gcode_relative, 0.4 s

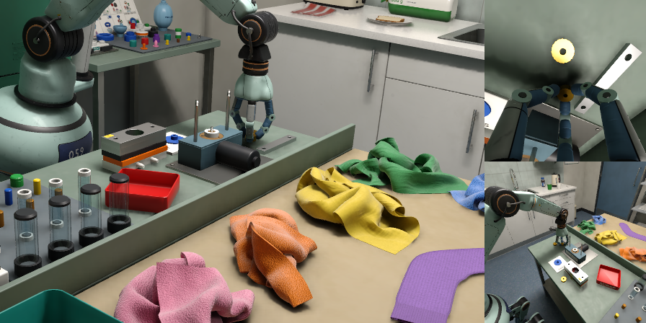R 552 -16 28, 0 -1 -100, 98 -19 0, 21, tips 0 -18 146, 17 9 146, -15 9 146. Base. Camera 1171 -1480 570, -37 86 -36, 91 42 6

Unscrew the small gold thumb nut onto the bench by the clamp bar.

G91 G1 X0.6 Y-0.5 Z-11.0 A0.0 B0.0 C0.0 S5.9
M100 (thumb) 0.0 -1.5 0.6
M100 (index) 3.1 2.4 1.7
M100 (middle) -4.1 2.2 2.1
